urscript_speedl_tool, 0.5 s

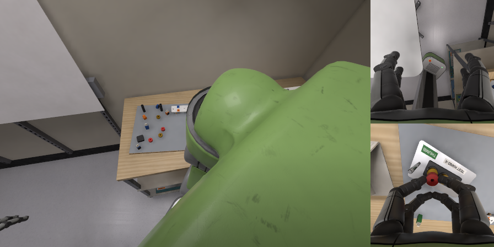R 255 678 482, 0 100 0, -97 0 -23, 19, tips 18 -17 146, 18 18 146, -18 6 142, -18 -6 142. L -581 581 -71, 0 100 0, 5 0 100, 126, tips 18 74 147, 18 -74 147, -18 -74 147, -18 74 147. Base. Head -56 55. Camera 782, 0 82 57, 100 0 0

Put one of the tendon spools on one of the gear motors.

speedl(in_tool([0.001, 0.002, 0.038, 0.00, 0.00, 0.00]), a=5) # right
rq_move(246) # right
set_thumb([0.000, 0.000, 0.000]) # right
set_index([0.000, 0.000, 0.000]) # right
set_middle([0.000, 0.000, 0.000]) # right
set_ring([0.000, 0.000, 0.000]) # right
speedl(in_tool([0.000, -0.001, 0.000, 0.00, 0.00, 0.00]), a=5) # left
rq_move(0) # left
set_thumb([0.000, 0.000, 0.000]) # left
set_index([0.000, 0.000, 0.000]) # left
set_middle([0.000, 0.000, 0.000]) # left
set_ring([0.000, 0.000, 0.000]) # left
set_base([0.000, 0.000, 0.000])
set_head([0.00, 0.00])
